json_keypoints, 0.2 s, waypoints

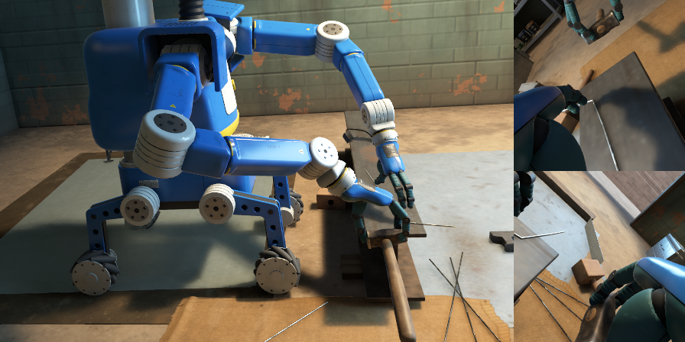R 492 -375 241, 14 -1 -99, 99 -6 14, 56, tips 13 12 124, 25 77 125, -1 89 126. L 544 -132 223, 3 2 -100, -31 95 1, 96, tips 15 36 106, 21 -130 107, 4 -130 108. Base. Camera 379 -1467 784, -12 94 -33, 99 10 -8
{"right": {"points": [475.3, -374.0, 359.9, 454.2, -373.0, 235.8, 529.4, -377.6, 246.3], "thumb": [13.3, 12.0, 124.3], "index": [24.8, 77.3, 125.3], "middle": [-1.3, 88.8, 126.1]}, "left": {"points": [540.3, -134.1, 343.0, 525.7, -76.4, 223.8, 561.3, -186.8, 222.4], "thumb": [15.4, 36.1, 106.3], "index": [21.4, -130.1, 107.1], "middle": [4.1, -130.2, 108.4]}, "base": [0.0, 0.0, 0.000]}

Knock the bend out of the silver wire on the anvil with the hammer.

{"right": {"points": [475.1, -373.1, 362.1, 461.4, -373.4, 239.0, 522.0, -377.1, 247.5], "thumb": [18.0, 48.8, 115.7], "index": [20.0, 58.5, 121.3], "middle": [3.8, 73.1, 123.3]}, "left": {"points": [541.8, -139.2, 337.2, 534.6, -77.3, 219.4, 550.8, -192.1, 215.2], "thumb": [15.1, 36.1, 107.1], "index": [21.3, -129.6, 107.6], "middle": [4.3, -130.5, 108.3]}, "base": [0.1, -0.1, 0.000]}
